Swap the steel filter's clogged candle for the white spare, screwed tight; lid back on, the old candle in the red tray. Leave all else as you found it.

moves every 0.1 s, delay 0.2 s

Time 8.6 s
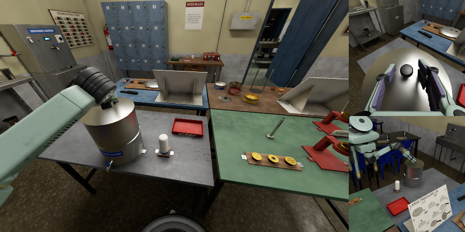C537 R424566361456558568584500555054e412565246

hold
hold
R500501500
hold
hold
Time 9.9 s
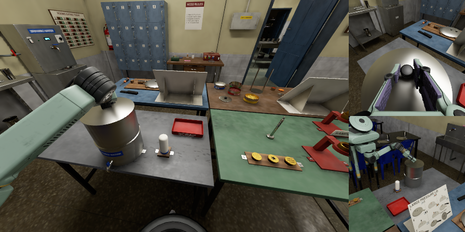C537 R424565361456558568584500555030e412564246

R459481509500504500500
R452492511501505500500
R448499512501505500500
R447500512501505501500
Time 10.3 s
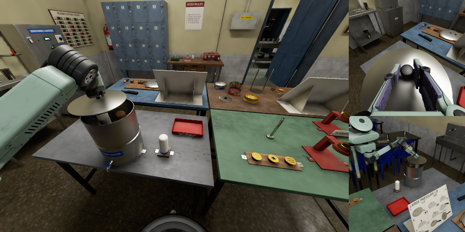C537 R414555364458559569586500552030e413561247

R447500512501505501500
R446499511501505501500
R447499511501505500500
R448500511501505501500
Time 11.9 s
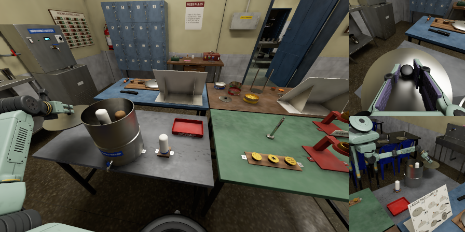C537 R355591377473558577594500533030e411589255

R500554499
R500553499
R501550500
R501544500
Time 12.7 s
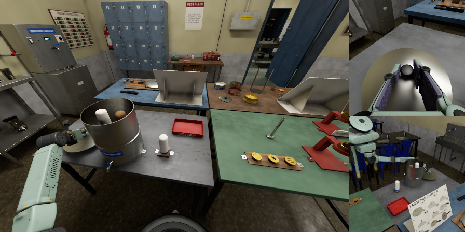C537 R356633377473558577594500533030e416612252

R501508500
hold
hold
hold
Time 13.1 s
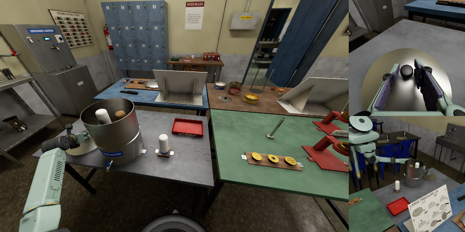C537 R356639377473558577594500533039e417615252

hold
hold
hold
R501492495500500500512
R503482490500500501500
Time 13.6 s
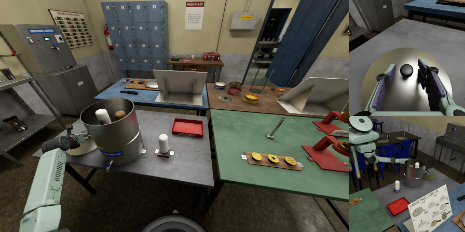C537 R356639377473558577594500533054e417615252

R506468485498502503500
R509460485495506506500
R511452489490511512500
R512450495486516516500
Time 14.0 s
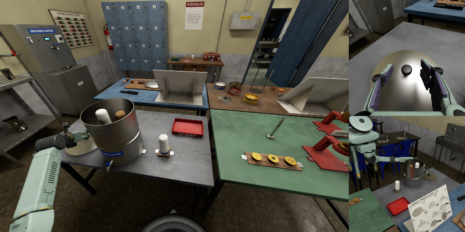C537 R358630373473559576595503532066e416613248

R512449498484519518500
R512448498483521518500
R512447498484522518500
R513447499484522517500
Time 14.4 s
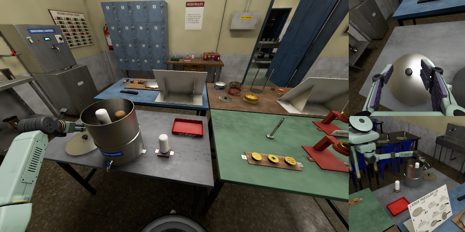C537 R362609370475567570595529507066e412597247

R512449498485522516500
R513450499485523516500
R514455498485523515500
R516459498486524514500
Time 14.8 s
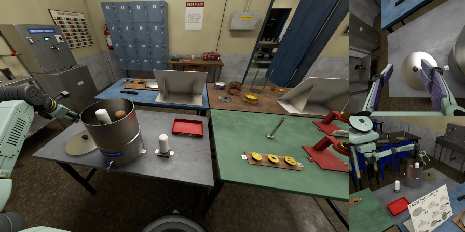C537 R367587369478576561581549468066e411577253

R519465498486525514500
R521472497486525513500
R524478497486526512500
R526483497486526511500
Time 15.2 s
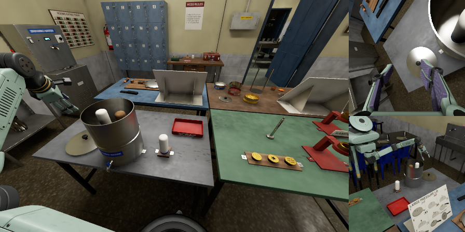C537 R375571369482584552553553434066e414562260

R528488496487527511500
R530492496488527510500
R531495496488527509500
R532498496487527508500
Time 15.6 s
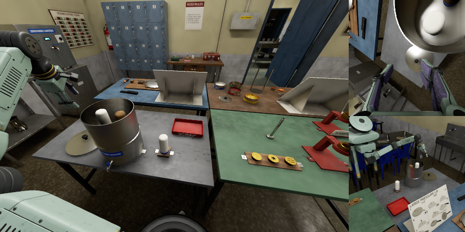C537 R386565367485590541514543411066e417553265

R533501496488528507500
R534503495488529505500
R535503495488529505500
R535503496489529504500
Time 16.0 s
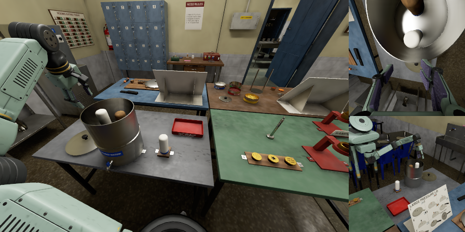C537 R400564365489595530473527407066e420549268

R535503496489530503500
R534503495489530502500
R535504495490529502500
R535505495490530501500
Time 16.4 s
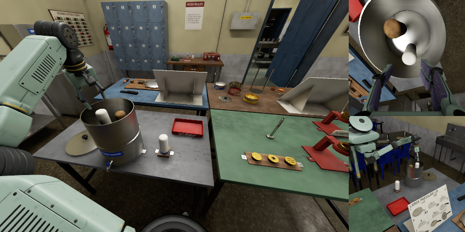C537 R414565363494598518435510425066e421548272

R534507496491530500500e506494509
R533510496491529499500e506495509
R528510496492524498500
R521509497494518498500
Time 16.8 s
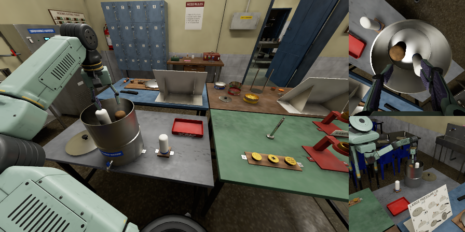C537 R429568361497600507409500459066e423547276

R511506499497510499500
hold
hold
hold
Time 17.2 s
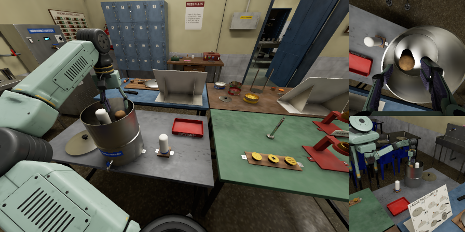C537 R436571360500600500402500480066e424547279

R500508500
R500518500
R500528500e493510495
R500531501e494504491
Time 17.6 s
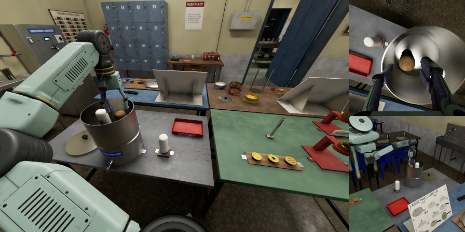C537 R436573360500600500402500479066e424548279

R500526500e496502492
R500520500e496505495
R500510501e498504498
hold
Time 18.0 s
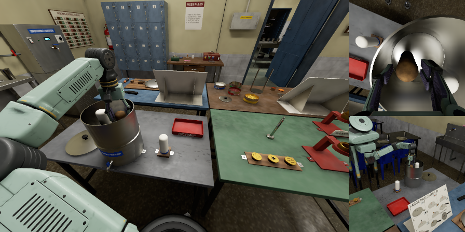C537 R436584360500600500402500479066e422551276

hold
R500500500500500499473
hold
hold
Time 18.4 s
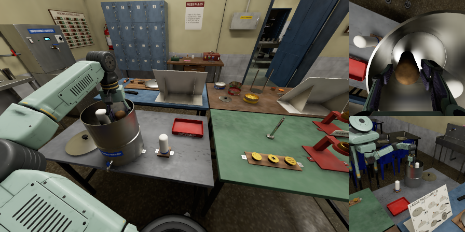C537 R436586361500600500402500479065e421552276

hold
hold
hold
hold
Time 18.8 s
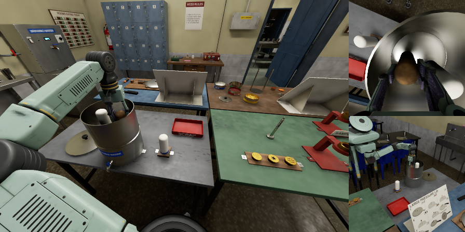C537 R436586361500600500402500479048e421552276

hold
hold
hold
R500500500500493500500
R500500500500483500500
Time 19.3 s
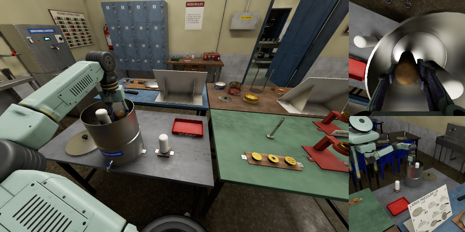C537 R436586361500600500402500479048e421552276

R500500500500465500500
R500500500500451500500
R500500500500444500500
R500500500499444500500
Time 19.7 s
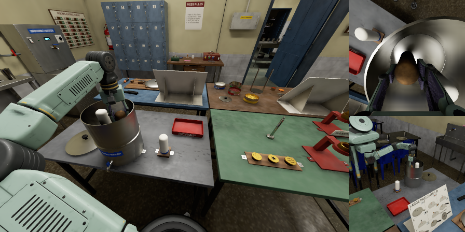C537 R436586361500600500410500457048e422551275

R501500500499445500500
R501500500499444500500
R501500500499443500500
R501500500499444500500e503494499
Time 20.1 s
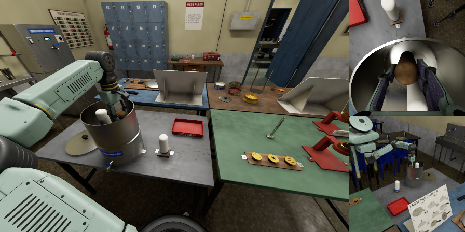C537 R436586361500600500468501405048e423546273

R501501500499444500500
R501501500499445500500e500500502
R501501500499444500500e499502502
R501501500499445499500e500501502
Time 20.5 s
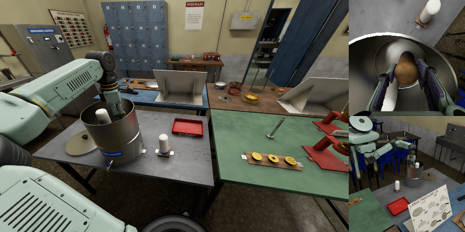C537 R436586361500600501547501412048e424542272

R501501500499445499500e500503502
R501501501500444499500
R501501501500444499500e500501501
R500501501500445499500e499503501
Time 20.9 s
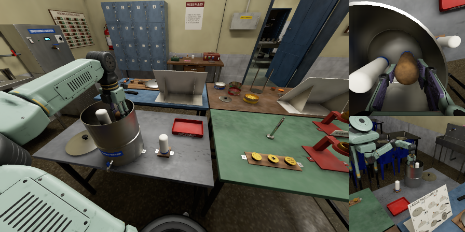C537 R436586361499600500596501473048e424543273

R500501501500445499500e499502500
R500501501500444499500e498504500
R500501501500444499500
R500501501500444499500e498504500
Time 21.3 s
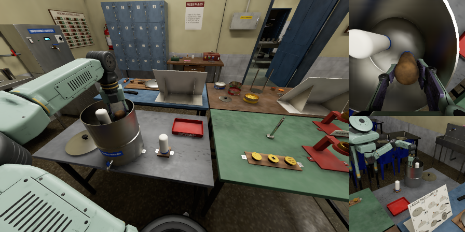C537 R436586361499600500586501550048e424542273

R500501501500444500500
R500501501500445500500e500500499
R500501500500444500500e499503499
R500501500500447500500
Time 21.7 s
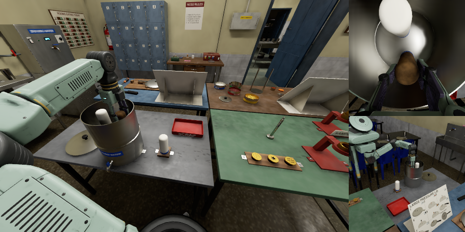C537 R436586361500600499523501597048e424542273

R500501500500466500500
hold
R500501500500498500500
hold
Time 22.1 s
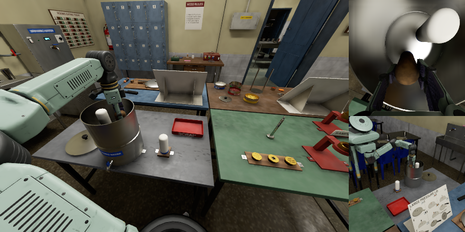C537 R436586361500600500456500590048e425541273

hold
R500501500500501500511
R500501500500503500500
R500501500500510500500
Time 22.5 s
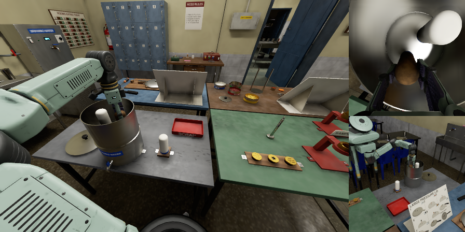C537 R436586361500600500455500589048e425541273

R500499500500519500500
R500499500501533500500
R500499500501547500500
R499500500500554500500
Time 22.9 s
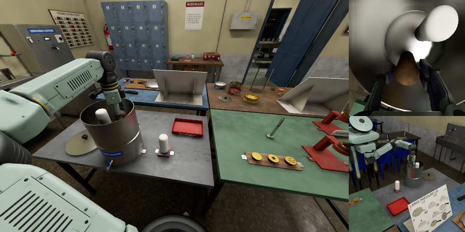C537 R436586361500600500467500594059e425542273

R500500500500555500500
R500500500500555500500
R500500500500555500500
R500500500500555500500
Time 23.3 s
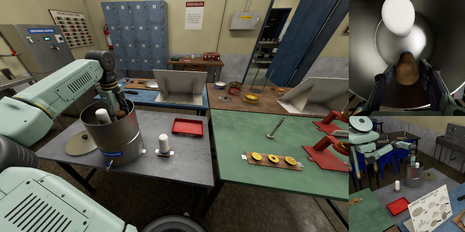C537 R436586361501600500538500592059e423547274

R500500500500556500500
R500500500501555500500e499501500
R500500500501555500500
R500500500500554500500
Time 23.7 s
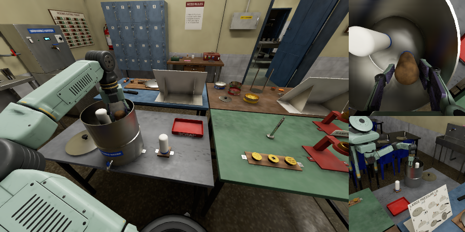C537 R436586361501600500593500537059e421552276

R500501500500554500500e501498500
R500501500500555500500
R500499499501556500500
R500500500500556500500e500500500
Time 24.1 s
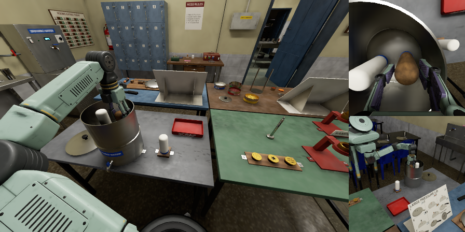C537 R436586361501600500592499461059e421552276

R500501501500555500500e501495497
R500499500500556500500
R500500500500555500500e500499499
R500501500500555500500e501496498
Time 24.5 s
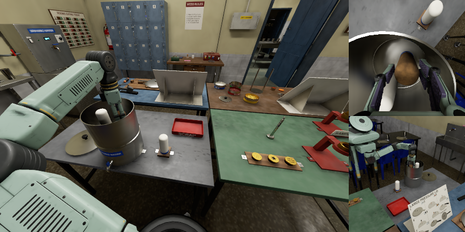C537 R436586361500600500534500406059e421552275

R500500500500555500500
R500499500500555500500e499505501
R500500500500552500480e501496499
R500500500500536500500
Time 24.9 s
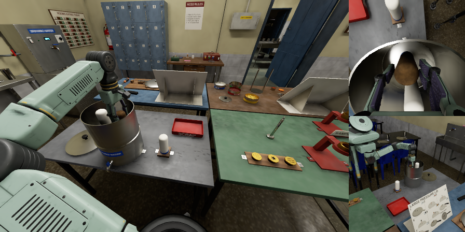C537 R436586361500600500457500410059e421552276

R500500500500516500500
hold
R500500500500496500500
R500500500500477500500
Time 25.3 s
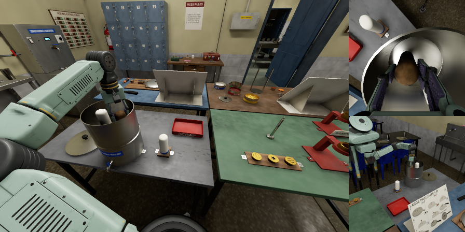C537 R436586361500600500418500443048e421551275

R500500500500458500500
R500500500500448500500
R500500500500447500500
R500500500500446500500
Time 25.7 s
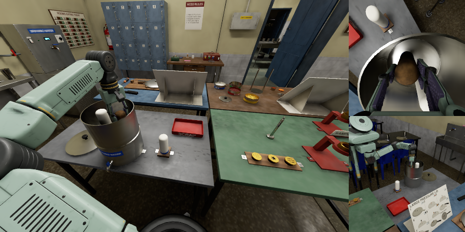C537 R436586361500600500439500421048e422550275

R500501500500446500500e505484495
R500501500500447500500
R500501500500446500500e502496499
R500501500500446500500
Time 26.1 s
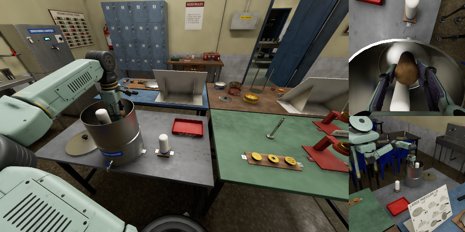C537 R436586361500600500510500401048e424544273

R500501500500447500500e501498501
R500501500499446500500e499502501
R500501500499447500500
R500501500499446500500e500501500
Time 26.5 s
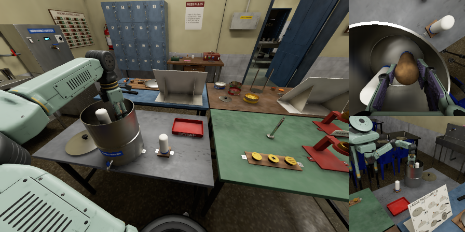C537 R436586361500600500577500436048e425542272

R500501500500447500500e499503500
R500501500500447500500e499501500
R500501500500446500500e498504501
R500501500500447500500
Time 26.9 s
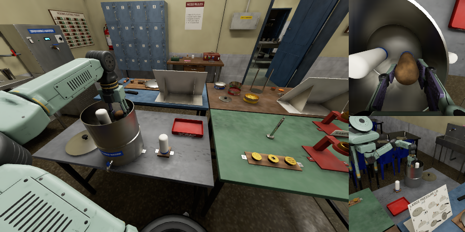C537 R436586361500600500600500507048e424542273

R500501500500447500500e500500500
R500501500500447500500e500501500
R500501500500446499500
R501501500500446500500e499502500
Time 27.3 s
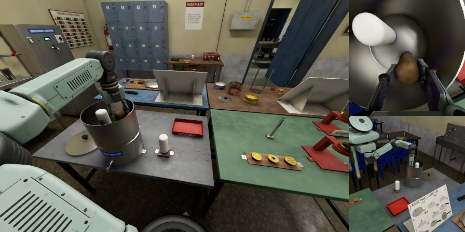C537 R436586361500600500566500575048e424542273

R501501500500447500500
R500501500500448500500e499502500
R500501500500450500500e499503502
R500501500500468500500
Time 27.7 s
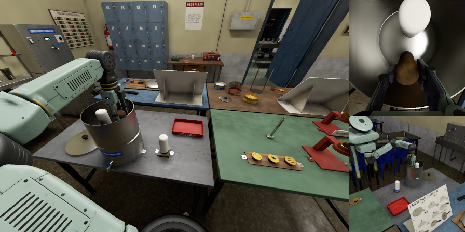C537 R436586361500600500495500600048e425542273

R500501500500487500500
hold
hold
R500501500500501500511
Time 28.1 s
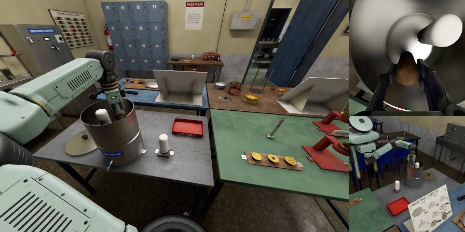C537 R436586361500600500450500587048e424543273

R500501500500503500500
R500501500500510500500
R500499500500519500500
R501499500500534500500
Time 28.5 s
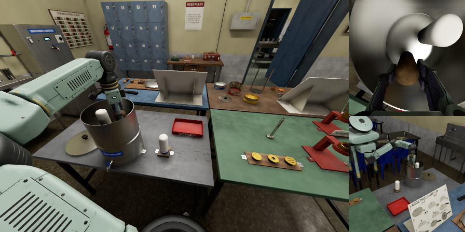C537 R436586360500600500451500587052e424543273

R500500501500547500500
R500500500500554500500
R500500500500556500500
R500500500500557500500
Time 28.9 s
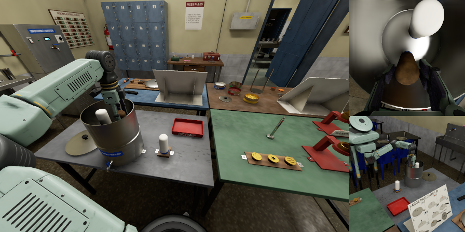C537 R436586361500600500494500600059e423546273

R500500500500556500500
R500500500500556500500
R500500500500557500500e499503501
R500500500500557500500
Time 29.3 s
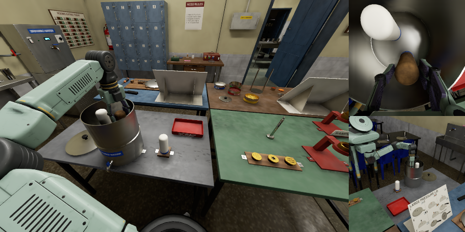C537 R436586360500600500568500574059e422550275

R500500500500556500500
R500501500500556500500e501497499
R500500500500557500500
R500499500500555500500
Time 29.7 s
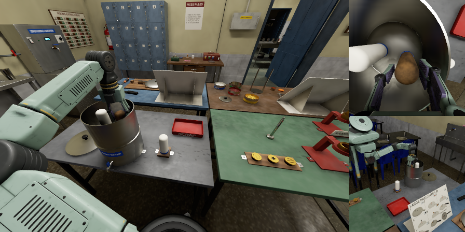C537 R436586361500600500600500502059e421553276

R500500500500556499500e500500500
R500501501500556500500e501495497
R500499500501556500500
R500500500501556500500e500499500
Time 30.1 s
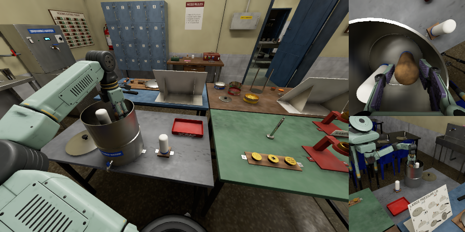C537 R436586361500600500570499428059e421552276

R500501500500557500500e501496498
R500500499500556500500
R500500500500556500500e499505502
R500500500500556500500e500499499
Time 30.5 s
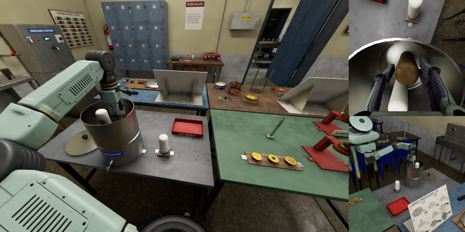C537 R436586361500600500496500400059e421551275

R500500500500552500480
R500500500500536500500
R500501500500516500500
hold
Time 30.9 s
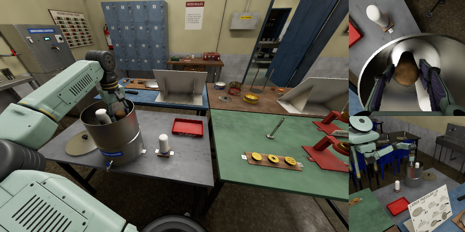C537 R436586360500600500426500432059e421552276

R500499500500496500500
R500499500500477500500
R500499500500458500500e503488496
R500499500500449500500
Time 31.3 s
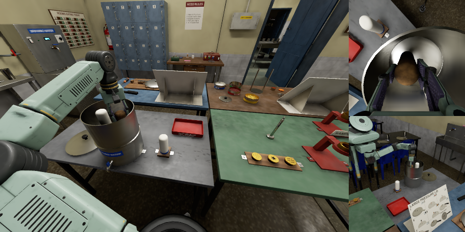C537 R436586361500600500418500442048e421553276

R500499500500448500500
R500499500500447500500
R500499500499447500500
R500500500499446500500
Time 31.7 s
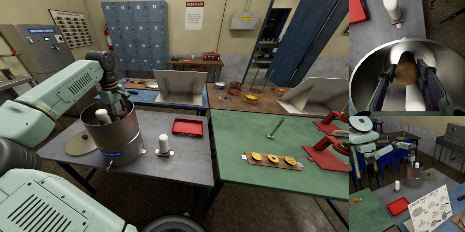C537 R436586361500600500472500404048e422548274

R500500500499446500500
R500500500499446500500e503493497
R500500500499446500500e502497501
R500500500499447500500
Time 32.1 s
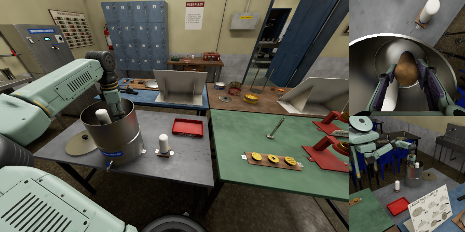C537 R436586361500600500546500411048e424543273

R500500500500446499500e500501501
R500500500500446499500
R500500500500447499500e499502502
R500500500500446499500e498504501
